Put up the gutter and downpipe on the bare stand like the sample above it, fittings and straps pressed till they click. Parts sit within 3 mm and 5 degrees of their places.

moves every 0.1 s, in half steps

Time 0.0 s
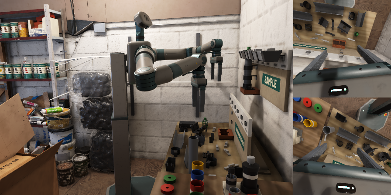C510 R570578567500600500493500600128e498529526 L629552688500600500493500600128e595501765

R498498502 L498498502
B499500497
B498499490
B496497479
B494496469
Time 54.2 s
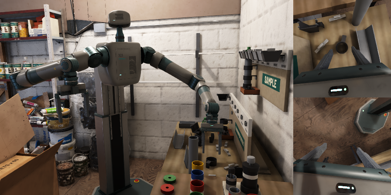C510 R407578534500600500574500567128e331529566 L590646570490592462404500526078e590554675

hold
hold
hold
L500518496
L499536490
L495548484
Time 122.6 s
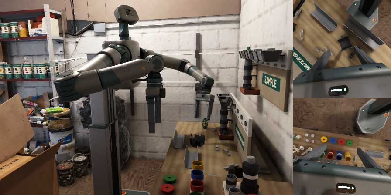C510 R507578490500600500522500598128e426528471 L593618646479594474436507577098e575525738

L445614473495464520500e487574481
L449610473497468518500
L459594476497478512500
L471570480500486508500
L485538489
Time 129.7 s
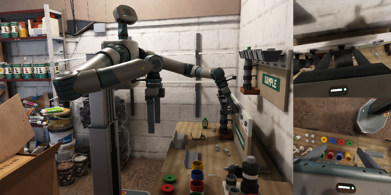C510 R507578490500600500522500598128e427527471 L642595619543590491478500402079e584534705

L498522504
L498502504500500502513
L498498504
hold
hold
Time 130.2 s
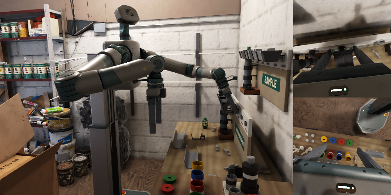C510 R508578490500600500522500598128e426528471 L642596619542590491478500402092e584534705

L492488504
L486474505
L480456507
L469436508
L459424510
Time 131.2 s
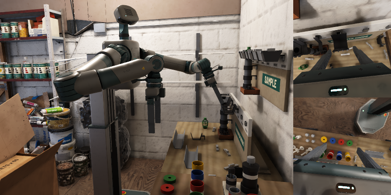C510 R507578490500600500522500598128e426528471 L618581621543590490478500402095e585528713

L412558459
L415570445504506502500
L414578433506516504500
L410586427514538509500
L410590423519560513500e498526428
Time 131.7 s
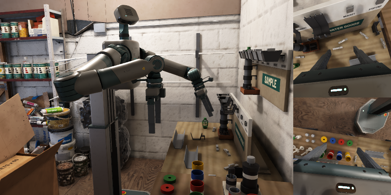C510 R507578490500600500522500598128e426528471 L599598607538592490464505407095e583539700

L410592421523582517500
L410590421523594519500
L410588421519602519500
L412586423513604517500
L412588423507604516500
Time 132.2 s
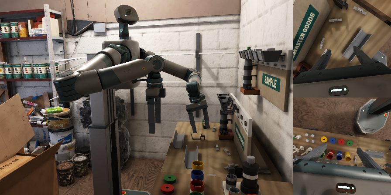C510 R507578490500600500522500598128e426528471 L579619589516598485410508458095e583543684

L412590425503602514500
L414592425499594512500
L422592430497580510500
L443580445496556508500
L462564464496532504500
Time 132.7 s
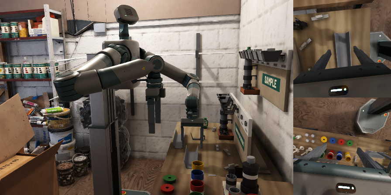C510 R507578490500600500522500598128e426527471 L562639573496598482402500518095e577550668

L483536485496514502500
L492516496
hold
hold
hold
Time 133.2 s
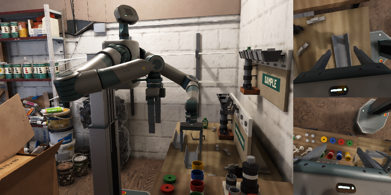C510 R507578490500600500522500598128e426527471 L561643572495598480402499522095e575553666

L500512498500500498500
L500528496
L498540494
L498540494
L498534494
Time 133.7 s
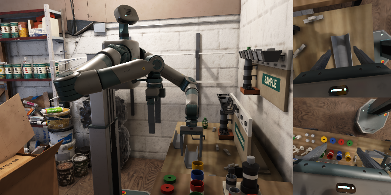C510 R507578490500600500522500598128e426527471 L561650570496598481402500522095e573556664

L498528496
L496516498
L498506500
hold
L500498502500500500475
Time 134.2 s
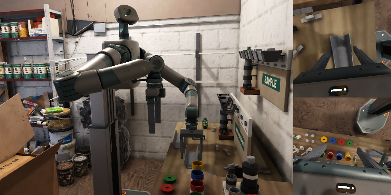C510 R507578490500600500522500598128e426527471 L561653569496598481402500522095e571558662

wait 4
L500498502500500500494
hold
hold
hold
L501472510
L507446520e527466520
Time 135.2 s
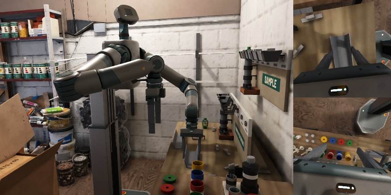C510 R507578490500600500522500598128e426527471 L561651570496598481402500522075e571558663

L522414543
L535400564
L550392581
L553394587
L557396591
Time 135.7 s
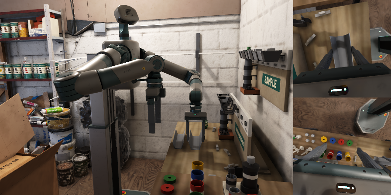C510 R507578490500600500522500598128e426528471 L571629585496598480402500522075e582544678

L557398591
L559396591
L559396593
L559396593e513420591
L557398591
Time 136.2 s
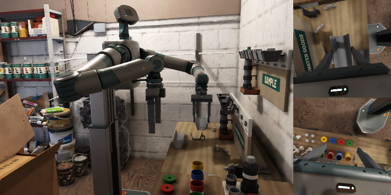C510 R507578490500600500522500598128e426528471 L585606605496598480402500522075e587528700

L559398591
L559398591
L559398591
L559400591
L565404590
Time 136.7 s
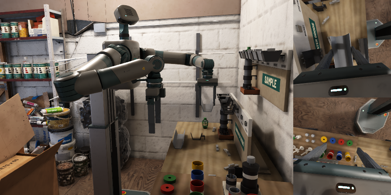C510 R507578490500600500522500598128e426528471 L598584625495598480403500522075e585512720

L575410586
L594424575
L611446562
L622478541e507488482
L623504519500500498500e516500457
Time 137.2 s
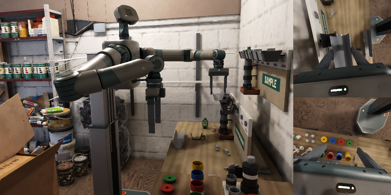C510 R507578490500600500522500598128e426528471 L622571639494598480403499523075e583505728

L604522504e519510447
L576528494e517514449
L542520494
hold
hold
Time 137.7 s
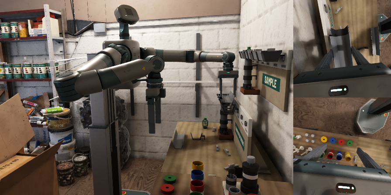C510 R507578490500600500522500598128e426528472 L635575638495598481403500522075e586506719

hold
hold
hold
hold
hold
L498498502
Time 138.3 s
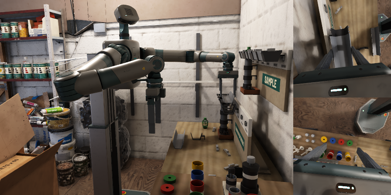C510 R507578490500600500522500598128e426528472 L635576638496598481403500522075e586507719

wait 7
L498496504
hold
hold
L498504502
L496514502502500500500
L496528502
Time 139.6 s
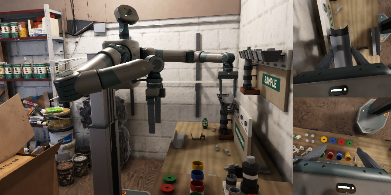C510 R507578490500600500522500598128e426528472 L635577638495598481403500522075e586507719

L498536502
L500540502
L500540504
L498534504
L498526504
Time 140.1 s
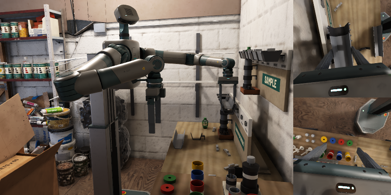C510 R507578490500600500522500598128e426528472 L635586638495598481403500522075e586512718

L498520502
L498520504
L498518504
L498516504
L498510502
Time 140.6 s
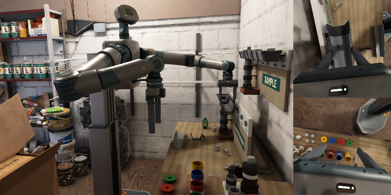C510 R507578490500600500522500598128e426528472 L635591638495598481403500522075e586514718

hold
hold
L498498504
L498496504500500500513
hold
hold
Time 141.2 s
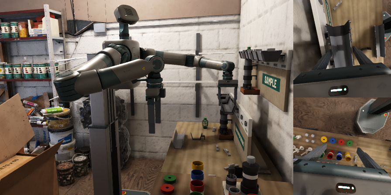C510 R507578490500600500522500598128e426528472 L635591638495598481403500523088e586515718

hold
L498494504
L500476506
L497456512
L479442519500504498500
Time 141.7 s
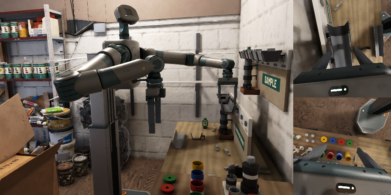C510 R507578490500600500522500598128e426528472 L635586639496598481403500522088e586513719

L455442526502510494500
L420456530503520490500
L396476530503528486466e474480569
L383506522505536484500e475494561
L386528506507540482500e484502535
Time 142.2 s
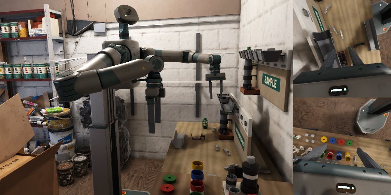C510 R507578490500600500522500598128e426528472 L615580644503599484409509541054e581507732

L407552485509542484500
L434570464509542484500
L463582448509544484500
L479588441511544483500
L491590437511546481500
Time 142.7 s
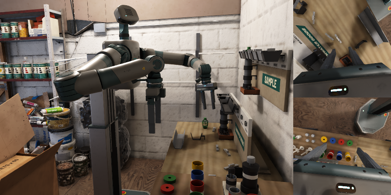C510 R507578490500600500522500598128e426528471 L604595636511599489427515567054e583514726

L500590436513546481500
L504592432515548481500
L508594430517550481500
L512598429517550481500e512544390
L516600427517548481500
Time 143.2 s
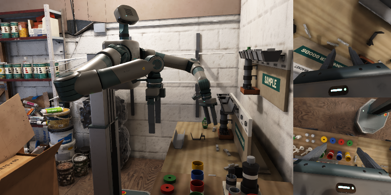C510 R507578490500600500522500598128e426528471 L606619619523597496464513592054e587525705

L524606429517546481500
L534610432519544483500
L549608439517540485500
L561600449515534487500
L562580465511524491500
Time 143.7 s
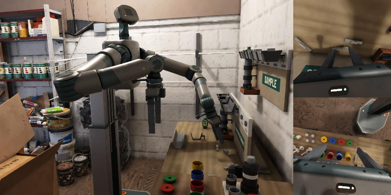C510 R507578490500600500522500598128e426528471 L616644604533594500495502600054e585537680

L553556481506514494500
L534528494
hold
hold
hold
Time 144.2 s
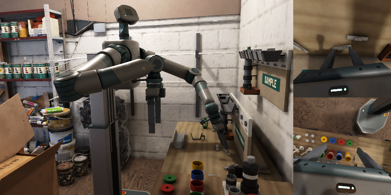C510 R507578490500600500522500598128e426528471 L621649602534594500499500600054e582541673

hold
hold
hold
L500498502
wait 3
L506512500
L512528501
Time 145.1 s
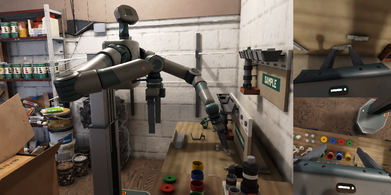C510 R507578490500600500522500598128e426528471 L622651602534594500499500600054e582542673

L516536501500502500500
L514534501
L508520502
L502508502
hold
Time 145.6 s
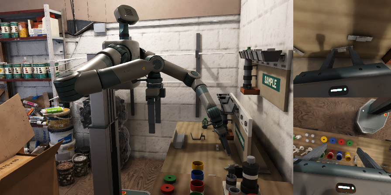C510 R507578490500600500522500598128e426528471 L625656602534594500500500600054e580546670

L498498502500500500473
hold
hold
hold
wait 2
L490474503500498500490
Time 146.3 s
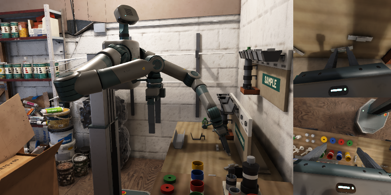C510 R507578490500600500522500598128e426528471 L625656602534594500500500600035e580546670

L478446505498494500500
L464418508498482502500
L451406513498466506500
L443396515498452508500
L439390517497440510500
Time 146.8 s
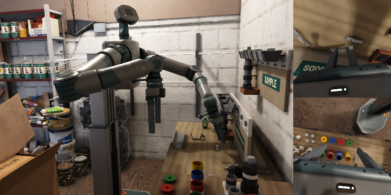C510 R507578490500600500522500598128e426528471 L616637604531595505478502598035e584537676

L433382520497426510500
L431374524500416508500
L425370524502408506500
L424366526506408502500
L430364528508410500500
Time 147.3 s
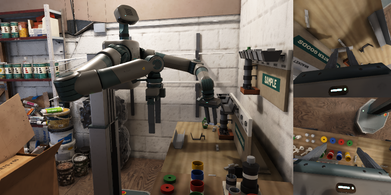C510 R507578490500600500522500598128e426528471 L600609608518596522423500563035e588526677

L440362531510418499500e513420487
L466362540510428497500e514398497
L495366550508444496500e513374511
L539388558506464498500e508396529
L573414562e504420540
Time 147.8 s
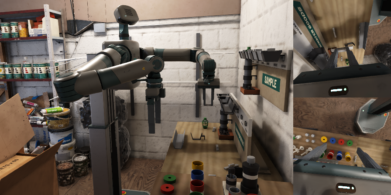C510 R507578490500600500522500598128e426528471 L599581618508594533403500524035e590504679

L599444560502494500500e502456538
L611466552
L620482541
L623500529
L603512514
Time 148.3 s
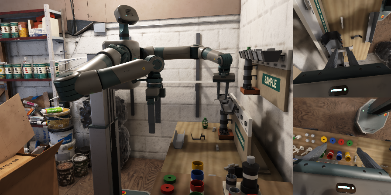C510 R507578490500600500522500598128e426528471 L625576628507594534402499522035e591498685

L578518504
L544514498
hold
hold
hold
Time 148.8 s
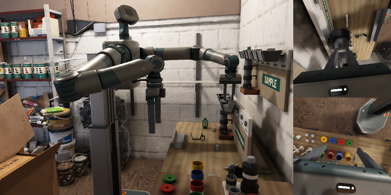C510 R507578490500600500522500598128e426528471 L633578627508594534403500523035e591500681

hold
hold
hold
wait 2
L498508502
L498518502502500500500
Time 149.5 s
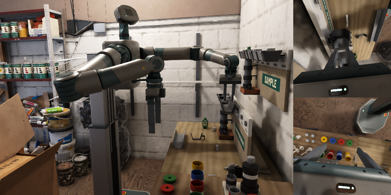C510 R507578490500600500522500598128e426528471 L633579627508594534403500523035e591500681

L500526502
L500526502
L498530502
L496532502
L498530502
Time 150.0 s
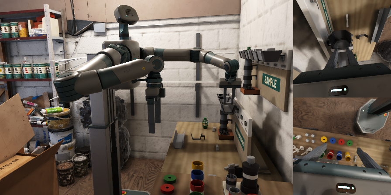C510 R507578490500600500522500598128e426528471 L633584627508593535403500523035e590504679

L498532500
hold
hold
hold
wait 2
L498516502
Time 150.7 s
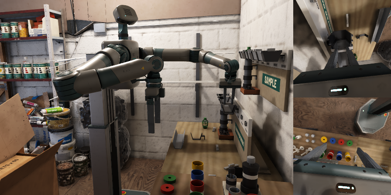C510 R507578490500600500522500598128e427527471 L633584627508593536403500522035e590505678

L498502502498500502513
L498500502
hold
L496498504
L496494504498500500500
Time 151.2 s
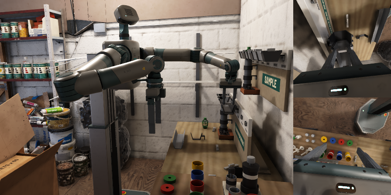C510 R507578490500600500522500598128e426528471 L633584627508593535403500523048e590504678

L492476498
L484458491498502500500
L454452493498512502500
L420462504496522506500
L393478518493534510500
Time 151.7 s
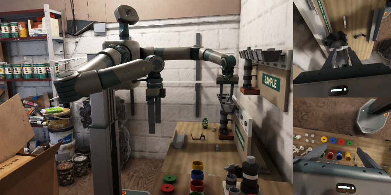C510 R507578490500600501522500598128e426528471 L626577626509594533404499529048e591499683

L380496529491544512492
L381524544491554512500
L391550554491560512500
L412580563491566512500
L434600568491570512500
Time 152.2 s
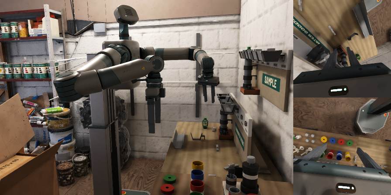C510 R507578490500600500522500598128e426528471 L602584635514597522424496565040e590502703

L456612570493572510500
L470616570494572508500e473556593
L480618571494570504500e469552588
L484618569494570502500e465550586
L486618569494566500500e464548578
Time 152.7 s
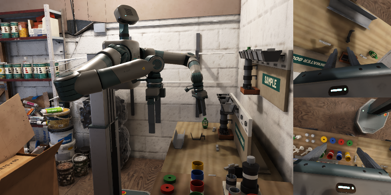C510 R507578490500600500522500598128e426528471 L595610650518598508471497596040e583515724

L490618568494562498500
L492618564496554496500
L493614558498544496500
L498596542498530496500
L500572528498518498500
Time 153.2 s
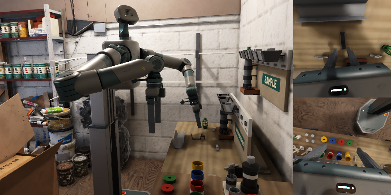C510 R507578490500600500522500598128e426528471 L594634663521598499509500600040e576526737

L501540512
hold
hold
hold
L502522502
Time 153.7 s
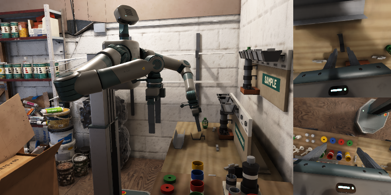C510 R507578490500600500522500598128e426528471 L594642665522598497514500599040e575529738

L506546502500502500500
L508564504
L510564503
L510554503
L508542500e503522478
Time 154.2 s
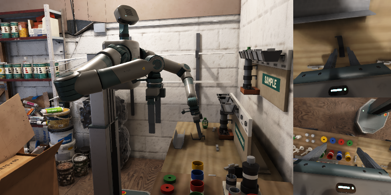C510 R507578490500600500522500598128e426528471 L597655665521598497515500599040e574536734

L504524500
hold
hold
L500498502500500500473
hold
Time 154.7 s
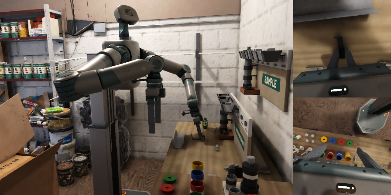C510 R507578490500600500522500598128e426528471 L597657665521598497515500599021e575537732

hold
L498500502
hold
L498498502500500500491
L498498502
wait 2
L496474498
L492448492
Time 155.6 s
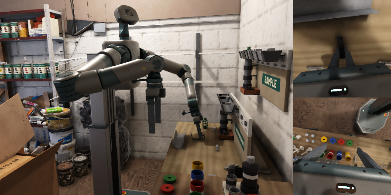C510 R507578490500600500522500598128e426528471 L597655665521598497515500599021e575537732

L500420466
L509408438
L519402413500502500500
L523404403
L526406397500502500500
